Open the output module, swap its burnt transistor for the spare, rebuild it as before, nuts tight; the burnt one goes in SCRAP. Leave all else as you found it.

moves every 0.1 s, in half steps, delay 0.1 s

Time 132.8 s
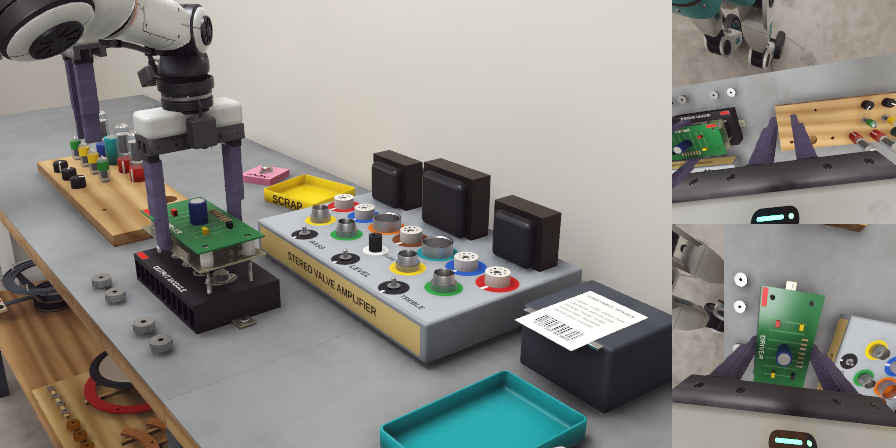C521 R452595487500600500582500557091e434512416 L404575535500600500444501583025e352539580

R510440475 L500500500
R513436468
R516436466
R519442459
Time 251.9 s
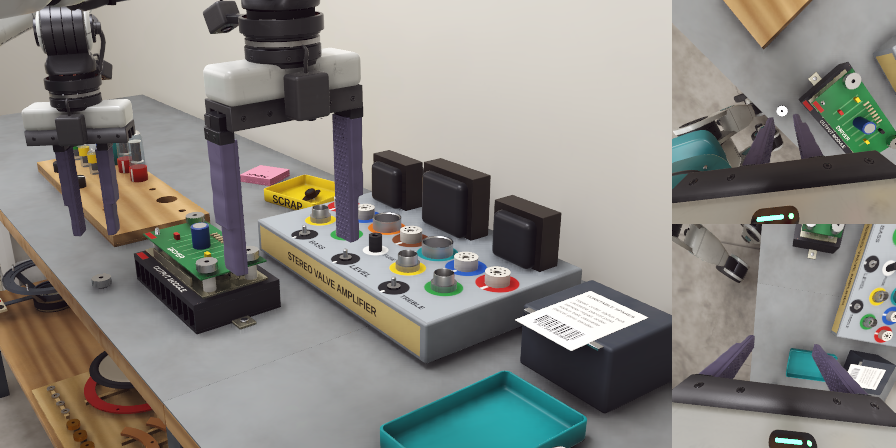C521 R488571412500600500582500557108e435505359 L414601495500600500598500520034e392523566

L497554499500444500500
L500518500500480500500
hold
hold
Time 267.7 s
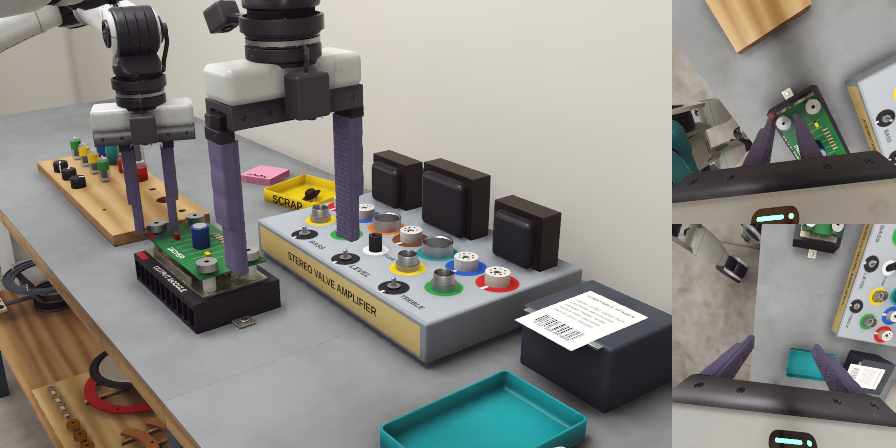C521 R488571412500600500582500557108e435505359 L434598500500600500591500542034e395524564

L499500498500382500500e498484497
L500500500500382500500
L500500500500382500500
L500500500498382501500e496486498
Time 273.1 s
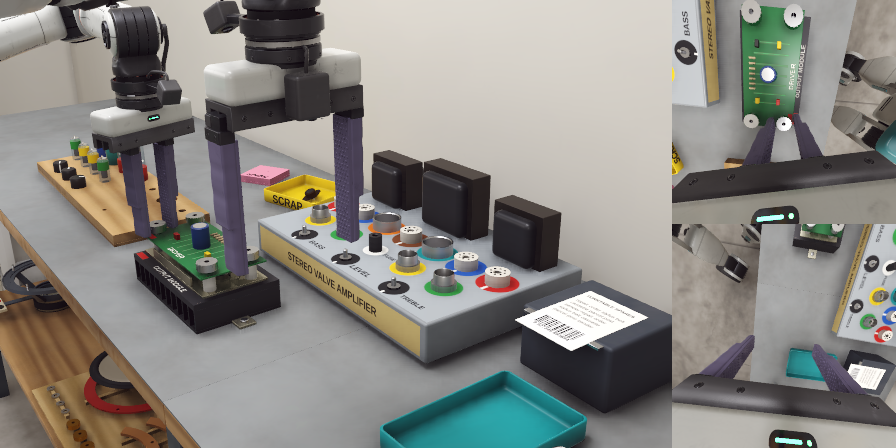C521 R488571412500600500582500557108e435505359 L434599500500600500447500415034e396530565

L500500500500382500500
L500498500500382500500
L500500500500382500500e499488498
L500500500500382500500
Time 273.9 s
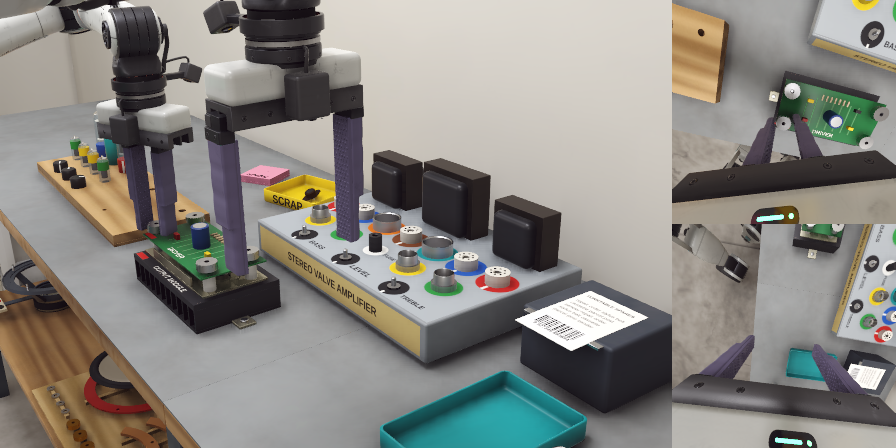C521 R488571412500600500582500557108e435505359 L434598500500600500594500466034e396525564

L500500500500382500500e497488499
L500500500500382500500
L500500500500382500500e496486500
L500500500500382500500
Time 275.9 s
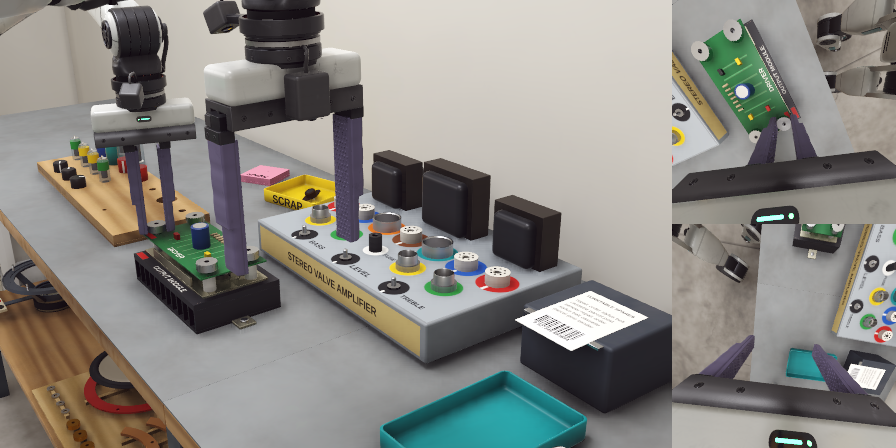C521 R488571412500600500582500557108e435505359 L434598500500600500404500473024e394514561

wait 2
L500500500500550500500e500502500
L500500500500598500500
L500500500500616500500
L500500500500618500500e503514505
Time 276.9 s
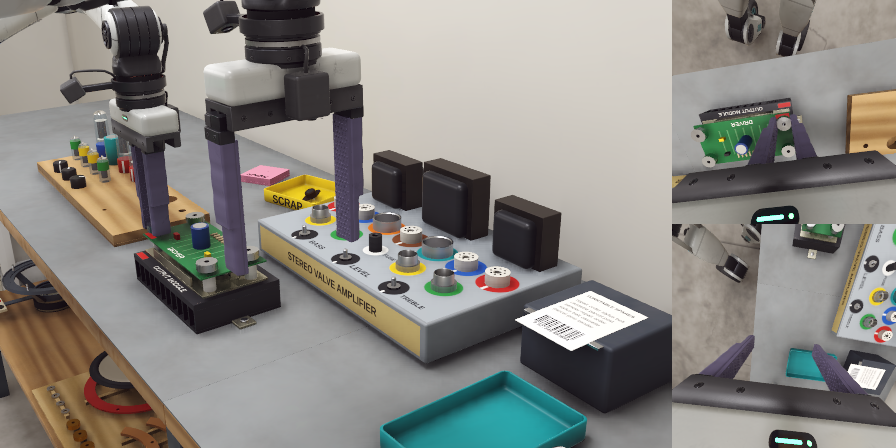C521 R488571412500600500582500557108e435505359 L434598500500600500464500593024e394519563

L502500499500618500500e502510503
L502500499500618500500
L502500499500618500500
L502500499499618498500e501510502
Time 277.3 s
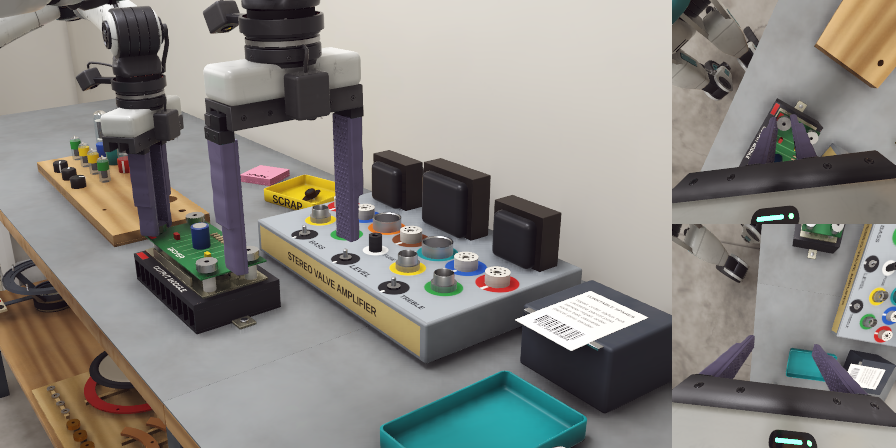C521 R488571412500600500582500557108e435505359 L434598500500600500550500587024e395522563

L502500499499618498500
L502500499500620500500
L501500497500620500500e502512503
L501500497499618498500
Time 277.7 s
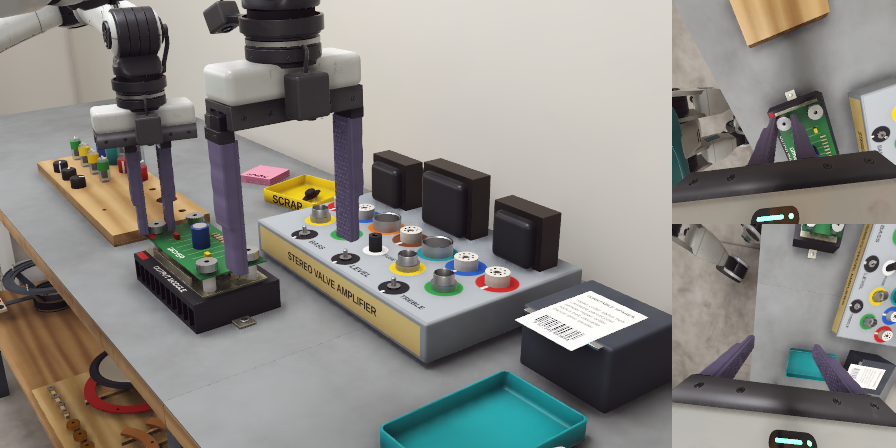C521 R488571412500600500582500557108e435505359 L434599500500600500599500515024e395525564

L501500497499618498500e498506504
L501500497500618500500
L501500497500618500500
L501500497500618500500e500512504
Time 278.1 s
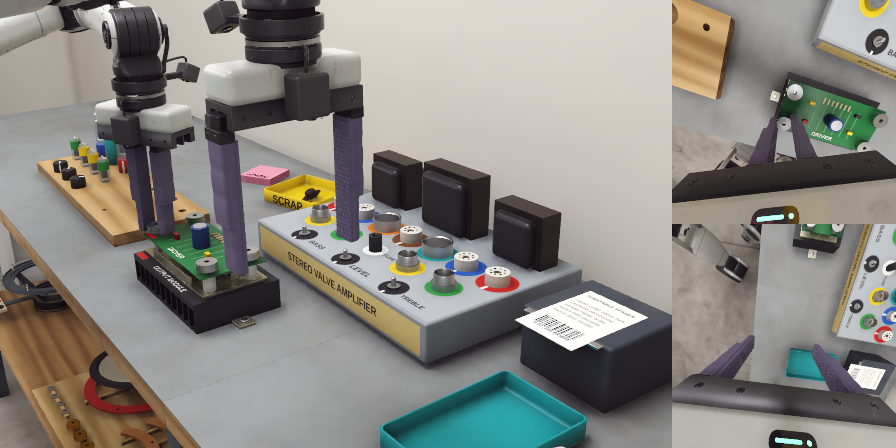C521 R488571412500600500582500557108e435505359 L434599500500600500566500425024e396527564

L499500498500620500500
L499500498500620500500e499506503
L499500498500618500500
L499500498500618500500
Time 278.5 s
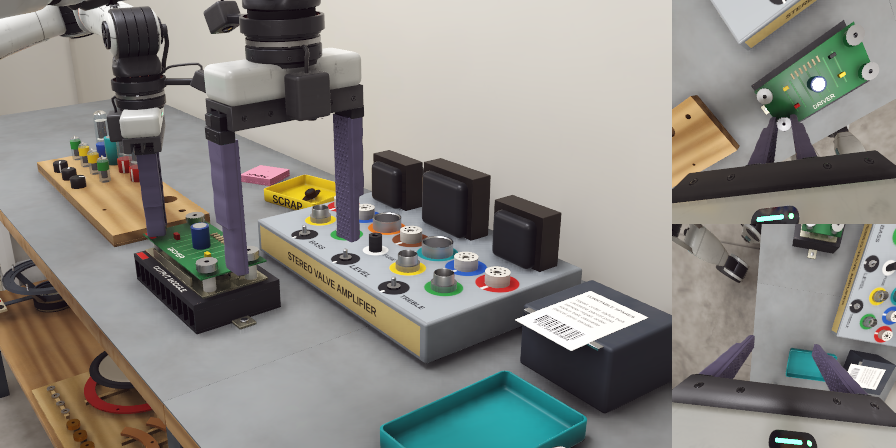C521 R488571412500600500582500557108e435505359 L434599500500600500494500400024e396529564

L499500498500618500500e499508503
L499500498500610500510
L500500500500570500500
hold
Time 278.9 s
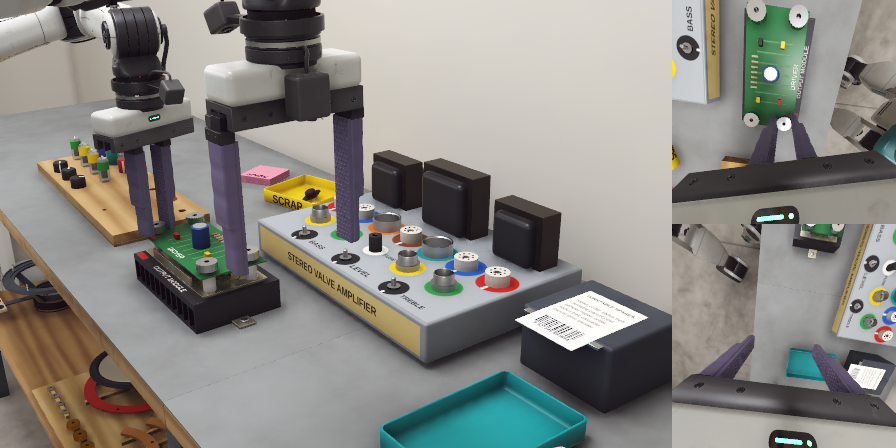C521 R488571412500600500582500557108e435505359 L434599500500600500429500430024e396531565

L500500500500504500500
hold
hold
L500500500500490500500
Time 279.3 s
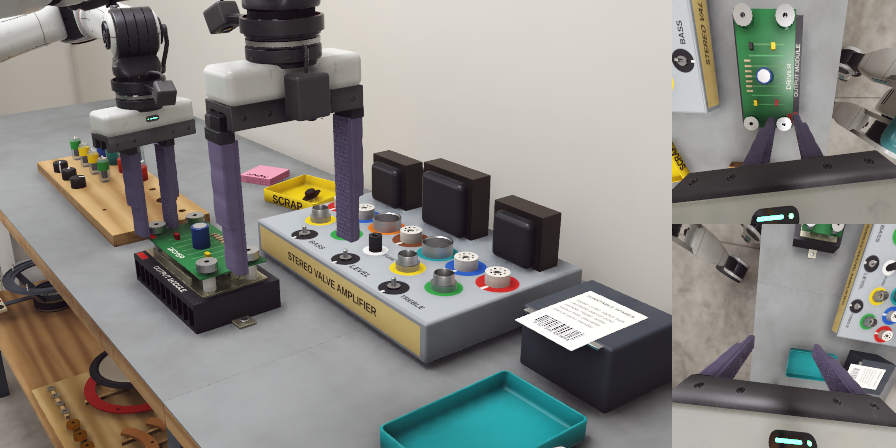C521 R488571412500600500582500557108e435505359 L434599500500600500427500431034e396531565

L500500500500450500500
L500500500500406500500e499488498
L500500500500386500500
L500500500500382500500
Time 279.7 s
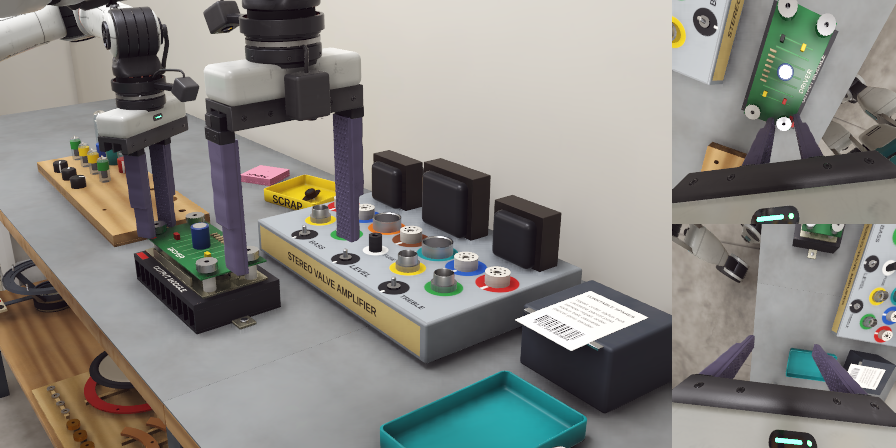C521 R488571412500600500582500557108e435505359 L434599500500600500477500403034e396529565

L500500500500380500500e499490498
L500500500500380500500
L500500500500382500500e497488499
L500500500498382501500
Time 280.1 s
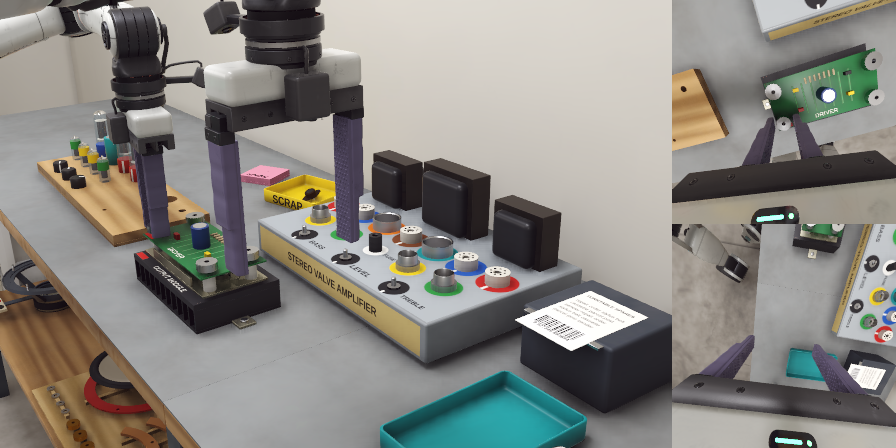C521 R488571412500600500582500557108e435505359 L434599500500600500562500422034e396527564

L500498500500382500500e497488499
L500500500500380500500
L500500500500380500500e499490498
L500500500500382500500
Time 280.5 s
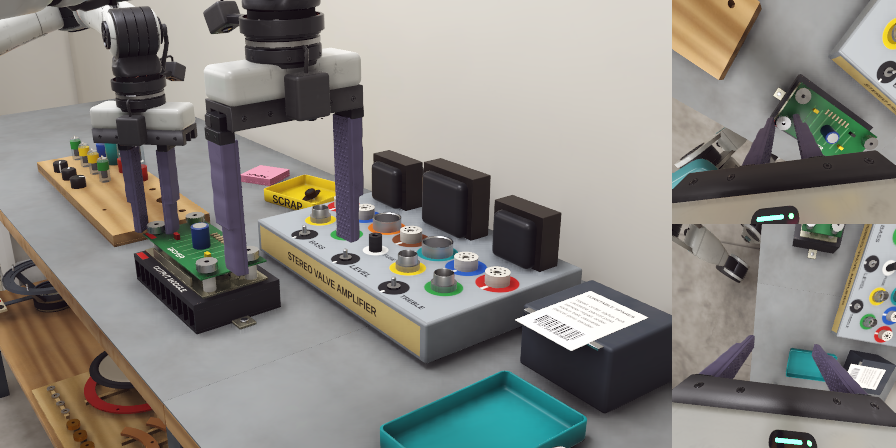C521 R488571412500600500582500557108e435505359 L434599500500600500600500500034e395525564

L500500500500382500500e500486496
L500500500500390500465
L500500500498430501500
hold
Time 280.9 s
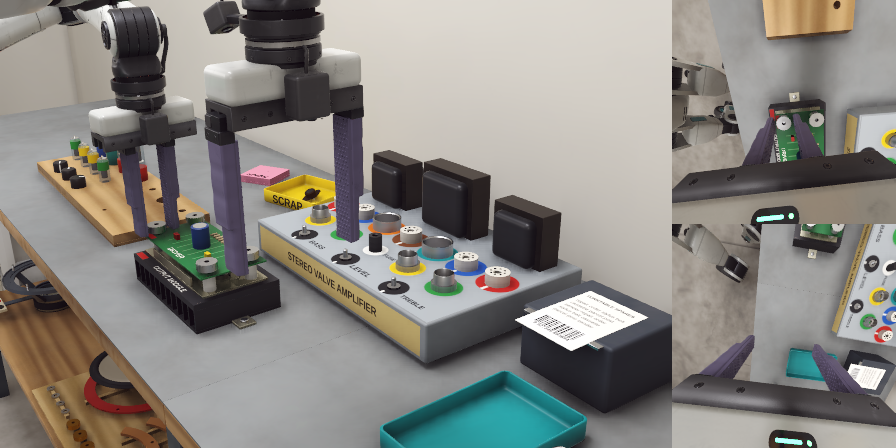C521 R488571412500600500582500557108e435505359 L434599500500600500574500567034e395523564

L500500500500496500500
hold
hold
L500500500500508500500
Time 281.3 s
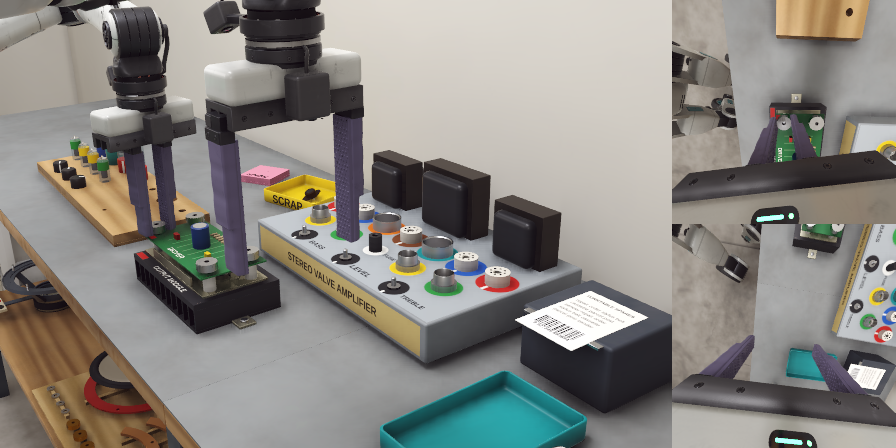C521 R488571412500600500582500557108e435505359 L434599500500600500573500568024e395523564

L500500500502550499500e502500499
L500500500502594499500
L500500500500616500500e501508502
L500500500500618500500
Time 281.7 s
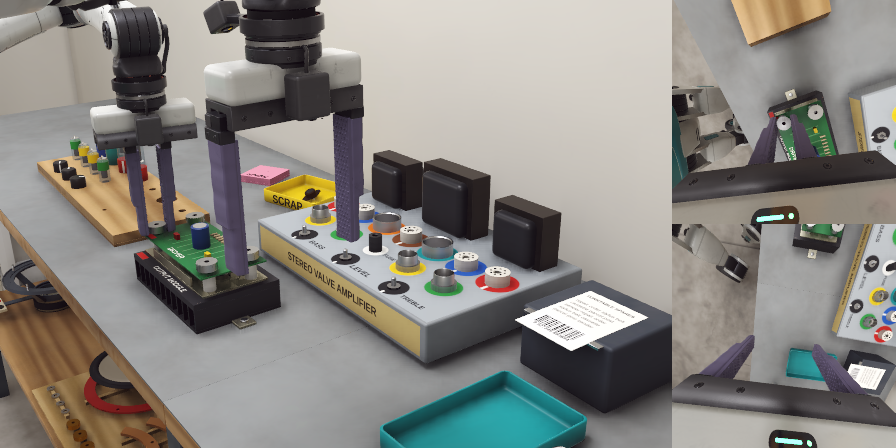C521 R488571412500600500582500557108e435505359 L434599500500600500599500516024e395524564

L500500500500618500500
L500500500500620500500e501508502
L500500500499620498500
L502500499499618498500
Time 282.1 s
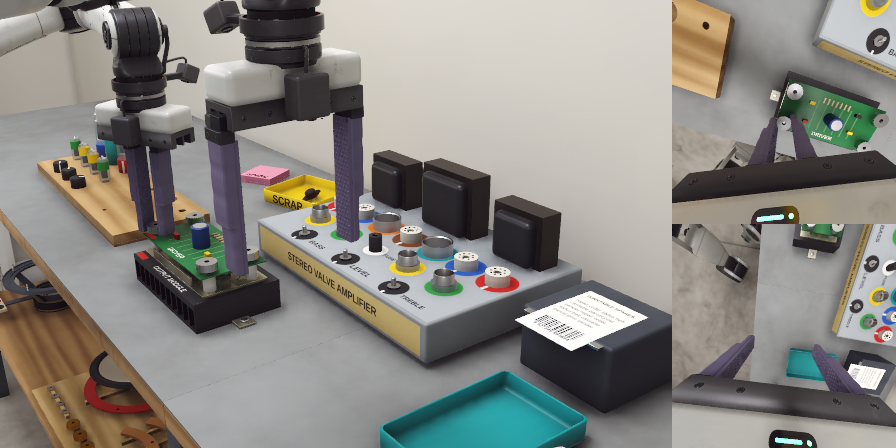C521 R488571412500600500582500557108e435506359 L434599500500600500574500433024e396527564

L502500499500618500500e500508504
L502500499499620498500
L502500499499620498500
L502500499499618498500e500506500
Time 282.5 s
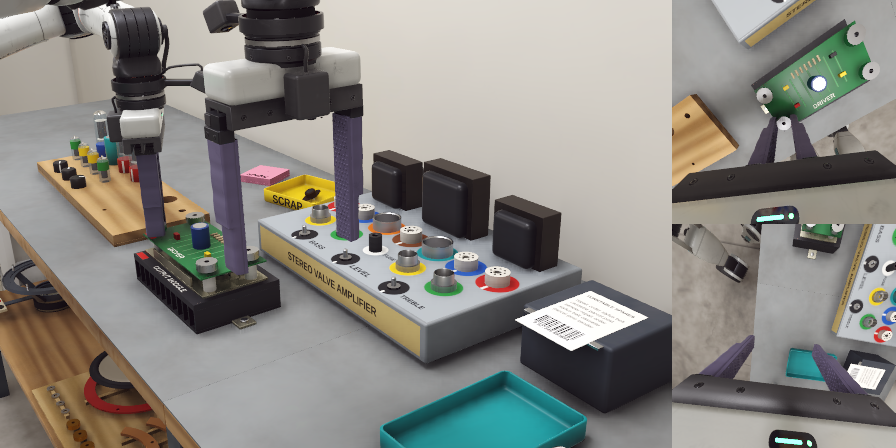C521 R488571412500600500582500557108e435505359 L434599500500600500495500400024e396529565

L502500499500618500500
L499500498500612500510
L500500500500570500510
L500500500500526500500
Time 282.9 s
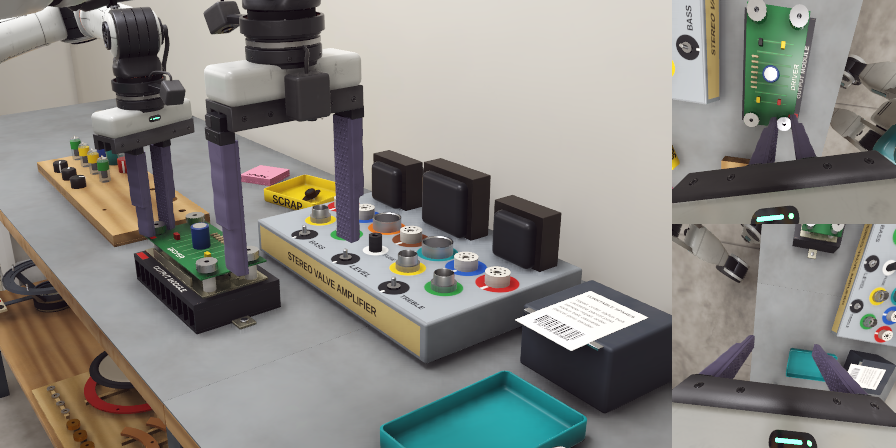C521 R488571412500600500582500557108e435505359 L434599500500600500429500429023e396531565

hold
hold
hold
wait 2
L502468496500456500500e500476496
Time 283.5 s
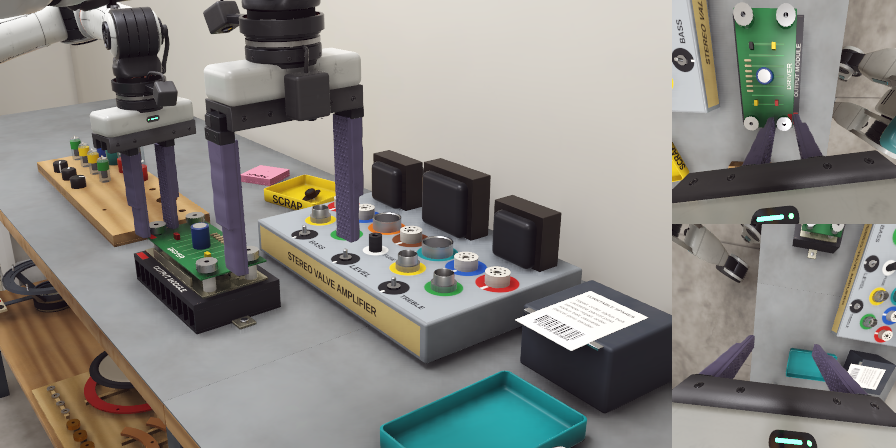C521 R488571412500600500582500557108e435505359 L434599500500600500428500431034e396531565

L507438489500412500500e504458488
L520448468500394500500e524460471
L535474447500394500500e543468456
L547492435500394500500e555472442
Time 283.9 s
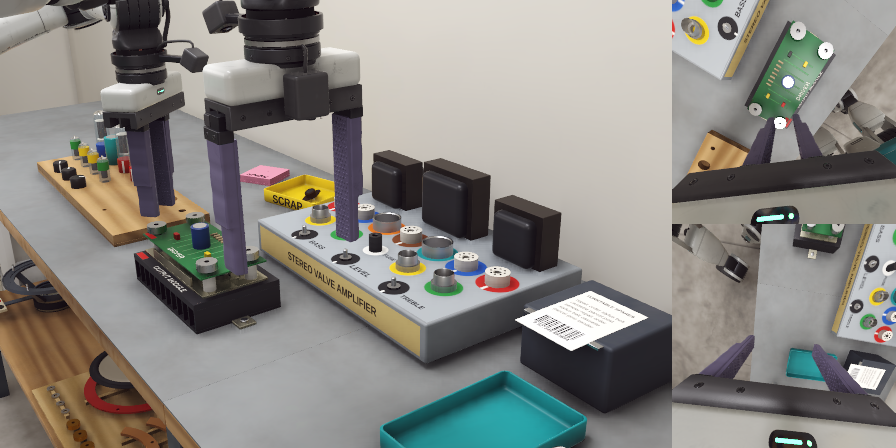C521 R488571412500600500582500557108e435505359 L439589493500600500491500400034e401523558

L550498429500394500500e556474434
L549500427500394500500e552480432
L550500429499394498500e545480429
L548502430499392498500e540480428
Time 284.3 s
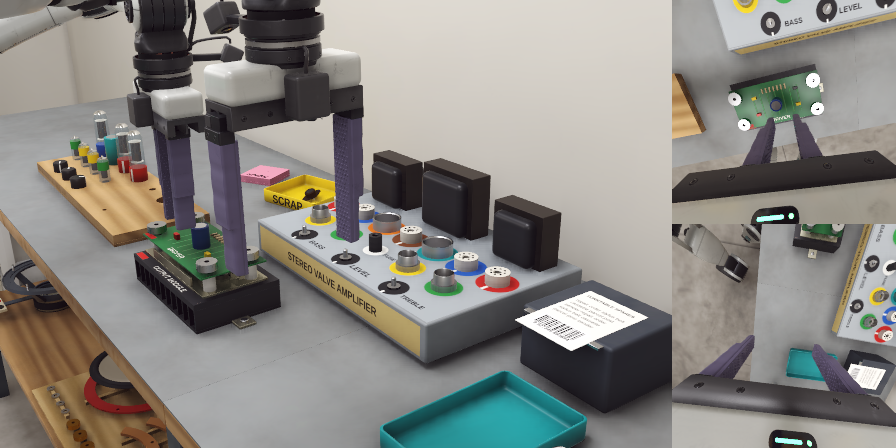C521 R488571412500600500582500557108e435505359 L449589478499600500565501424034e413518543

L546506434499392498500e535484431
L532520454499394498500e525492449
L517534475499402498500e514500473
L506534491499438498500e507504489
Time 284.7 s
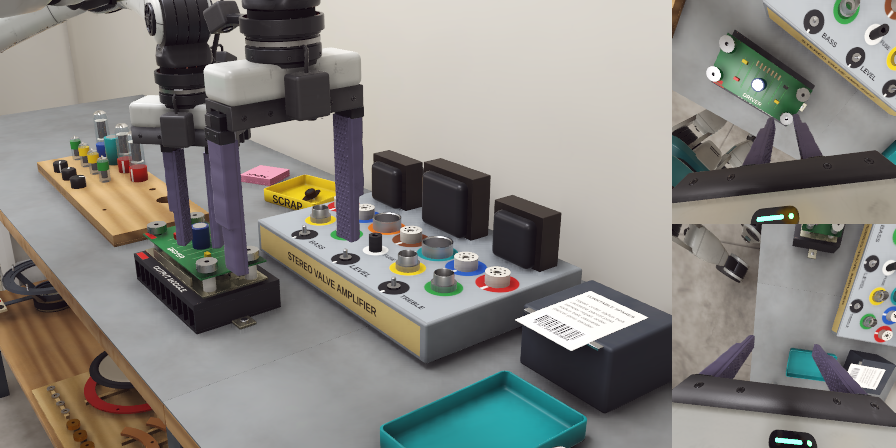C521 R488571412500600500582500557108e435505359 L456593467500600500600500493034e419516531

L502526499
L500520500
L500518500498500501466
L500512500
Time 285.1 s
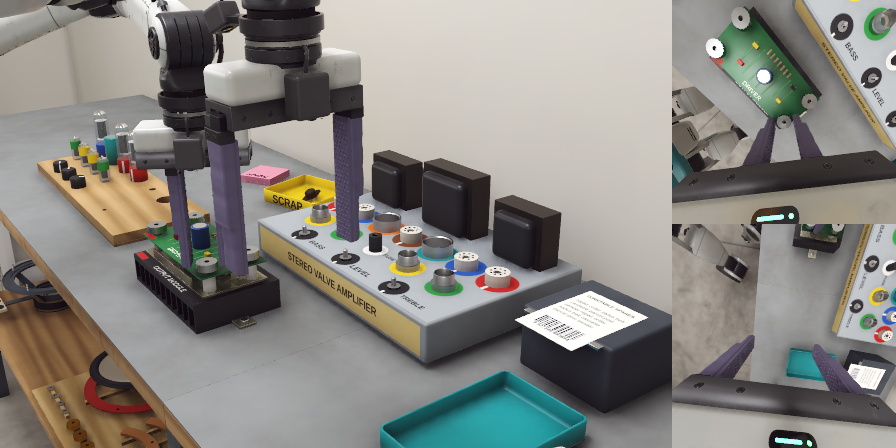C521 R488571412500600500582500557108e435505359 L457598467500600500600500503034e420518531

L500504500500500500500
hold
hold
hold
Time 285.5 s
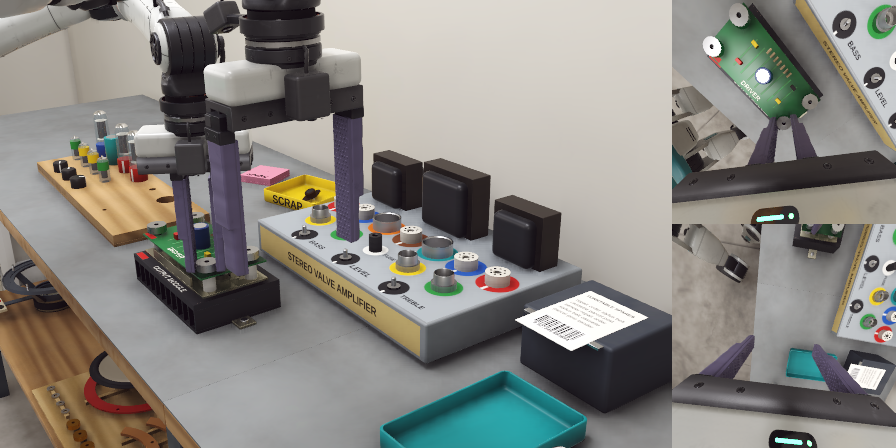C521 R488571412500600500582500557108e435505359 L457598467500600500600500503025e420518531

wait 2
L500500500500550500500
L500500500500598500500e504514502
L500500500500616500500
L500500500500616500500
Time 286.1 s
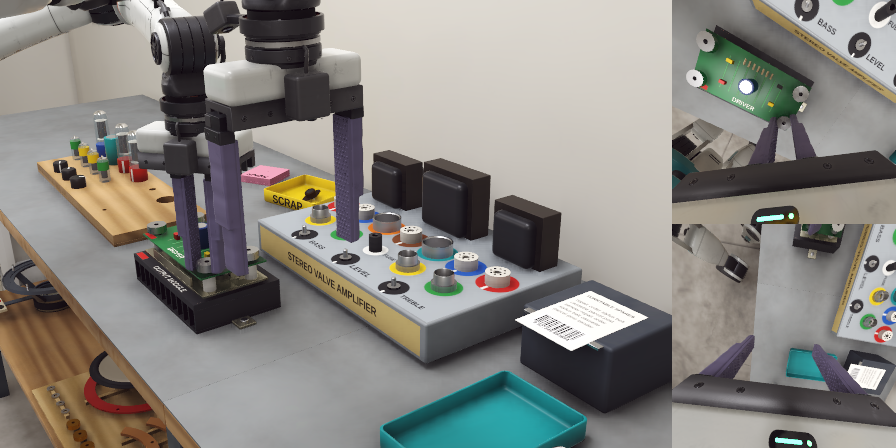C521 R488571412500600500582500557108e435505359 L457598467500600500586500449025e420521532

L500500500500620500500e503518505
L501500502499620498500
L500500500499618498500e502512503
L500500500500618500500
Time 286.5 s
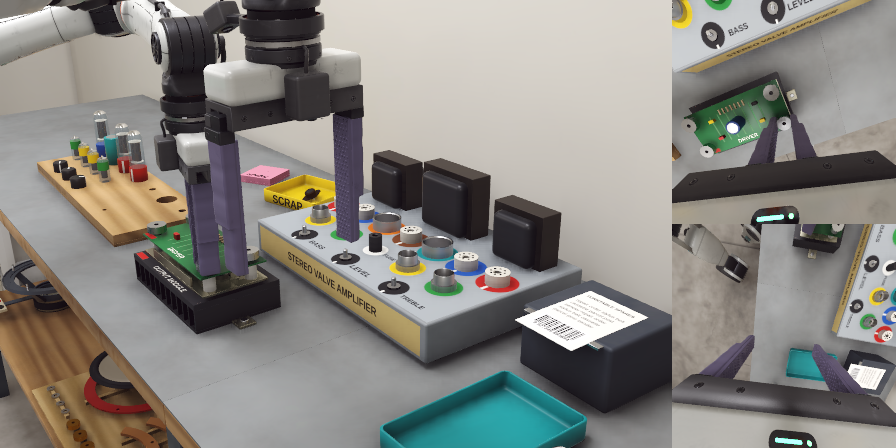C521 R488571412500600500582500557108e435505359 L457598467500600500516500401025e421524533

L499500498500622500500e503512501
L500500500499612498508
L500500500499570498500
L500500500500528500500
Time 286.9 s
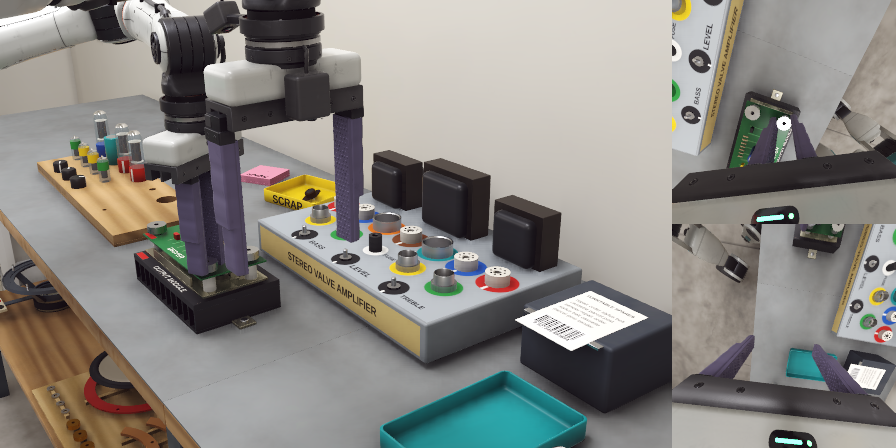C521 R488571412500600500582500557108e435505359 L457598467500600500446500416024e421527533

hold
hold
hold
L500480500500456500500
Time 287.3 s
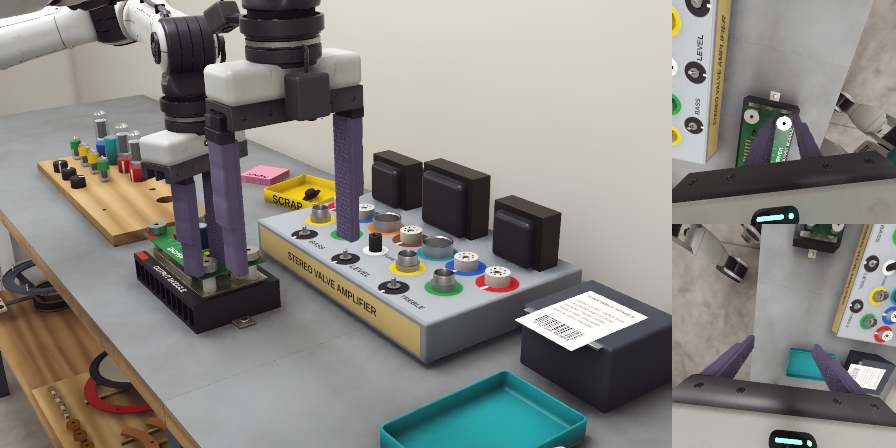C521 R488571412500600500582500557108e435505359 L457598467500600500443500418033e421527533

L500460500500410500500e492466498
L507458503500394500500e491460494
L513466509500394500500e492470495
L522480517501394502500e495480496
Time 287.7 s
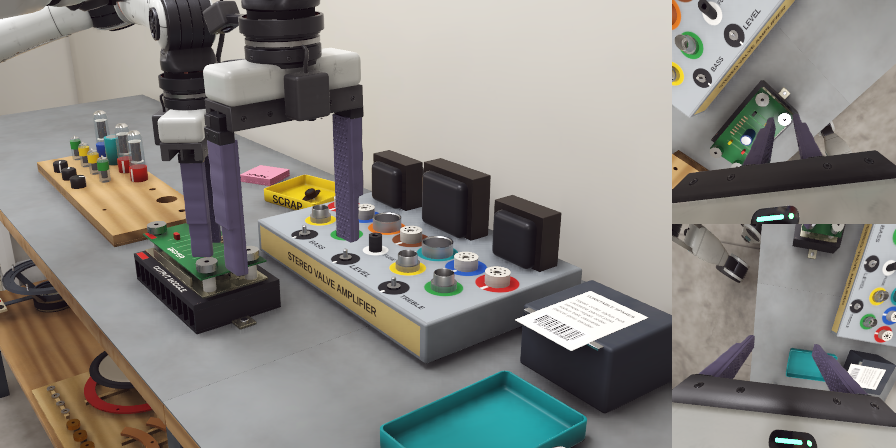C521 R488571412500600500582500557108e435506359 L458590468500600500512500401033e420521533

L530488521501394502500e497484495
L535496523500394500500e498488497
L537502524500394500500e500492496
L530508521500394500500e500494496
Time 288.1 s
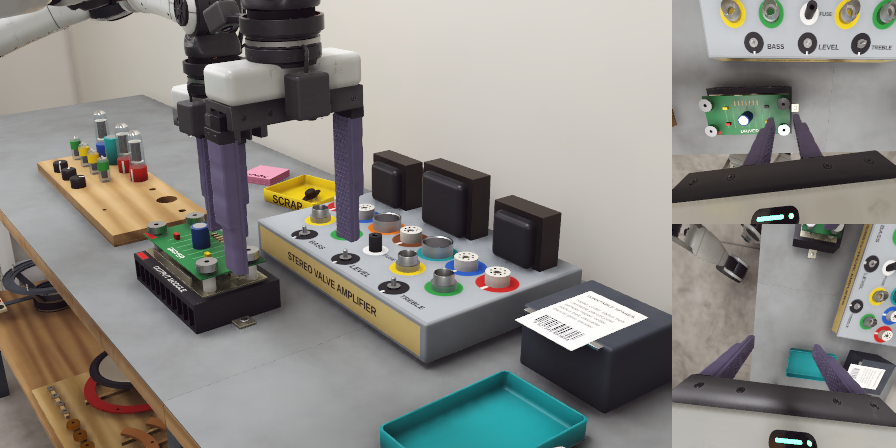C521 R488571412500600500582500557108e435505359 L465589473500600500580500440033e419518532

L524514516502396499500e500494496
L515520509502396499500e501496494
L505526504500402500500e501496494
L501526502500438500500
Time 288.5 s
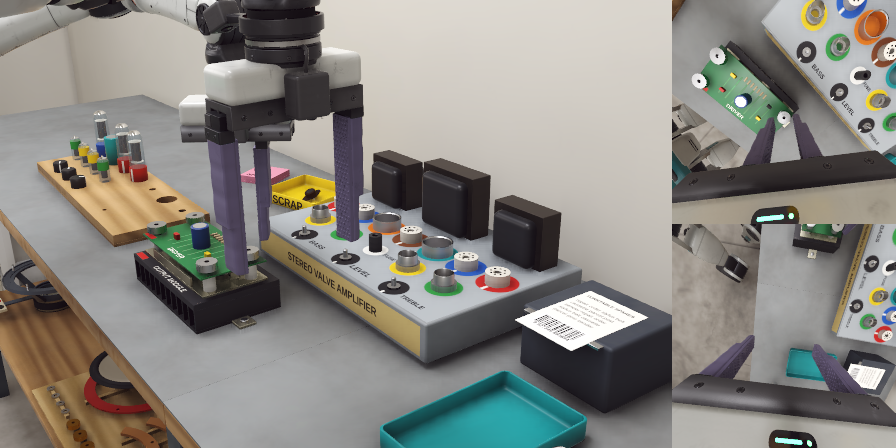C521 R488571412500600500582500557108e435505359 L469593475500600500599500513033e419517531

L500522500500478500500
L499522498
L499520498500500500466
L500512500
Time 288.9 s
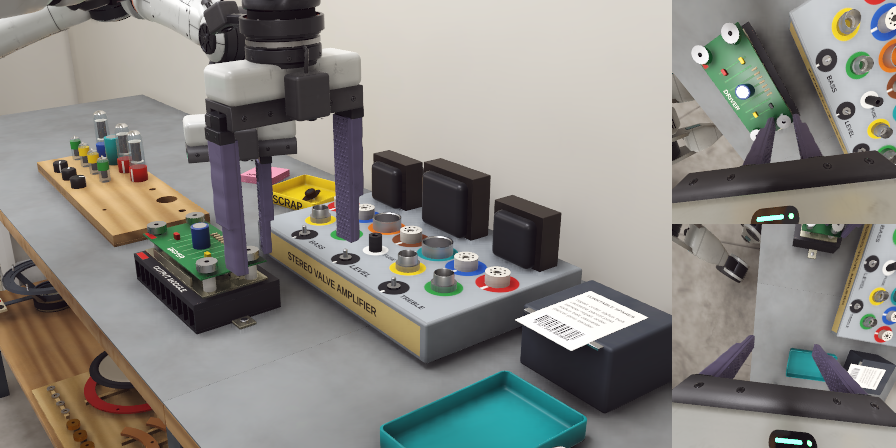C521 R488571412500600500582500557108e435505359 L469598475500600500597500523033e420519531

hold
hold
hold
hold
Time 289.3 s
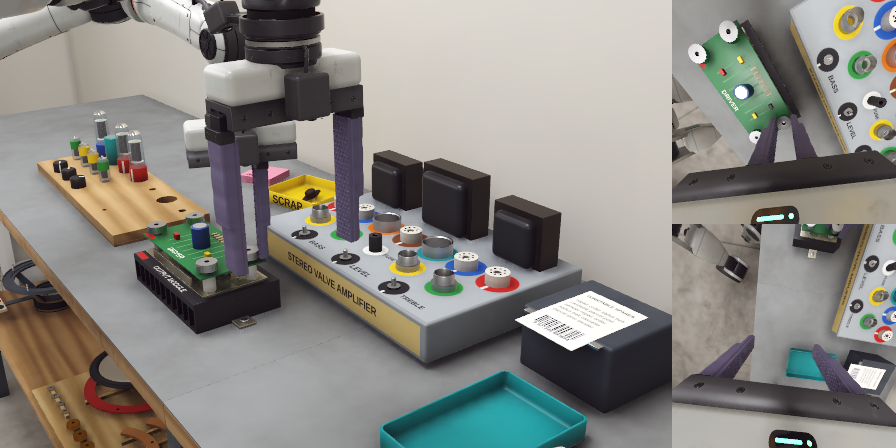C521 R488571412500600500582500557108e435505359 L469599475500600500597500523024e420519531

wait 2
L500500500500550500500
L500500500500598500500e501514506
L500500500500616500500
L500500500499618498500e503514505
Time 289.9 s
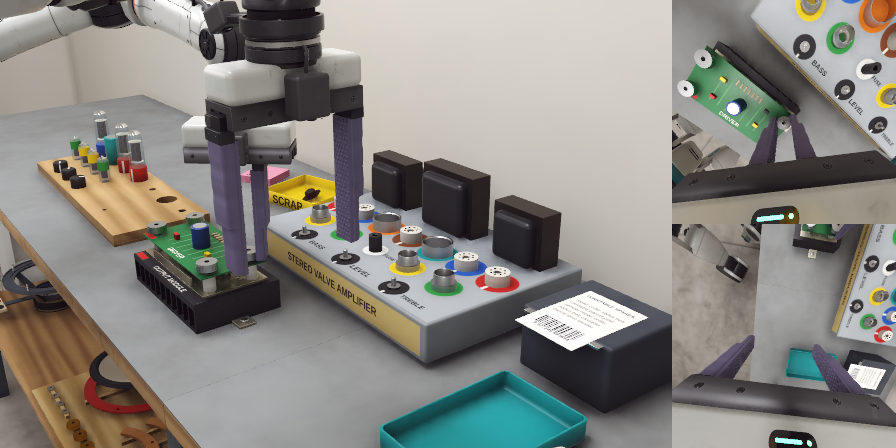C521 R488571412500600500582500557108e435505359 L469599475500600500590501457023e421522531

L500500500499620498500
L500500500500622500500e501514506
L502500499500622500500
L502500499500620500500e503512501
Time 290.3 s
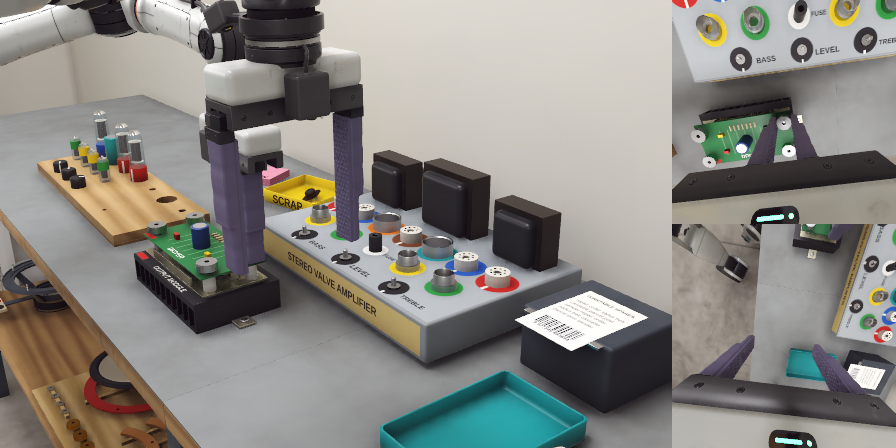C521 R488571412500600500582500557108e435505359 L468599475500600500535500406024e421525533

L502500499500618500500
L499500498500612500509e501510502
L499500498499572498500
L499500498500528500500
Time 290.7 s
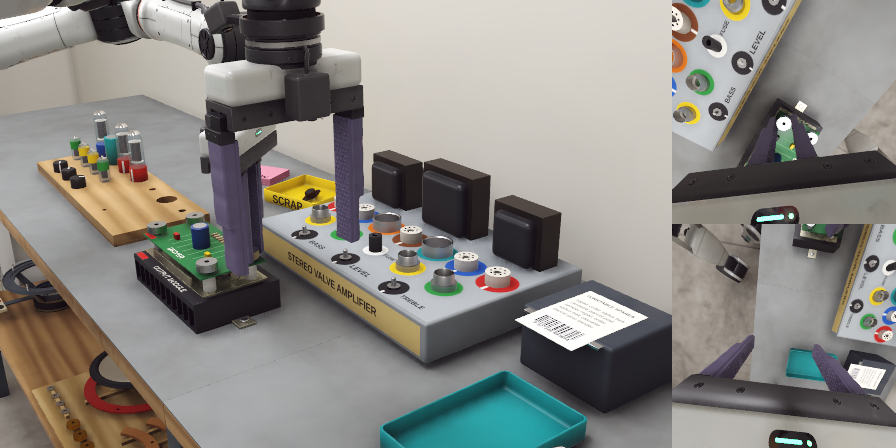C521 R488571412500600500582500557108e435506359 L469599475500600500463500407028e421527533

hold
L500502500
hold
hold
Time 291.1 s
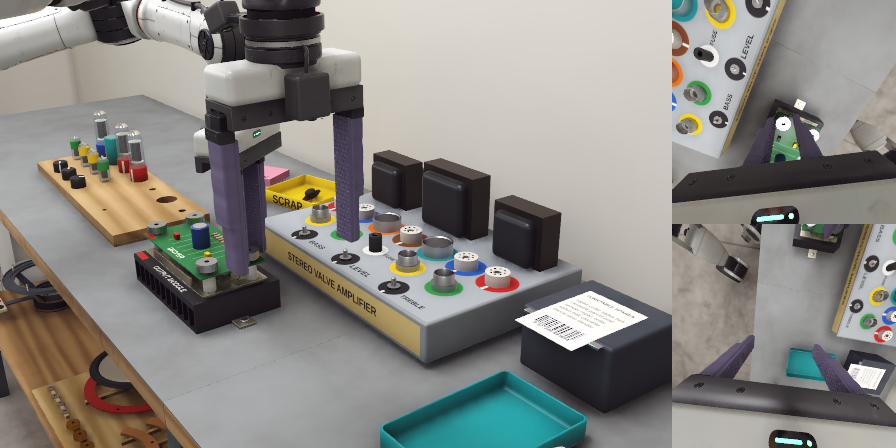C521 R488571412500600500582500557108e435506359 L469599475500600501461500408034e422527533

hold
L498464501
L492432503500500500513
L462432507e477462524
L429450511500500500526e469466541
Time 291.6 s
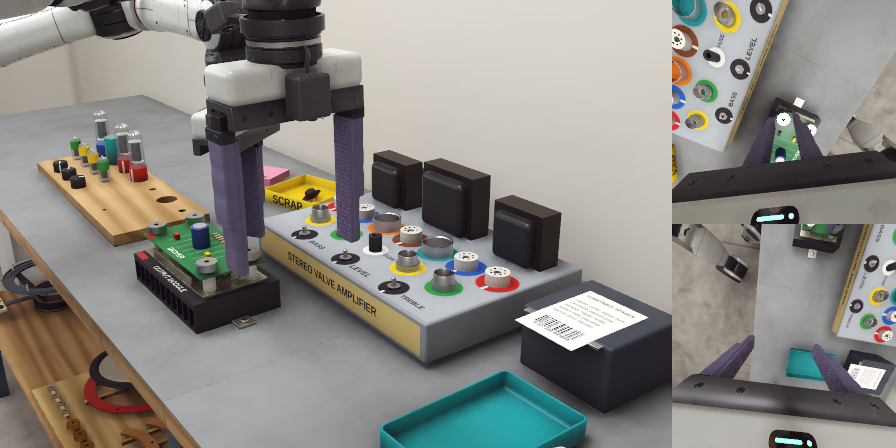C521 R488571412500600500582500557108e435505359 L467589475500600500461500408034e419522535

L414462514e463472549
L407468514498500501540e462478548
L405468515e461480543
L405468515501500502513e461480539
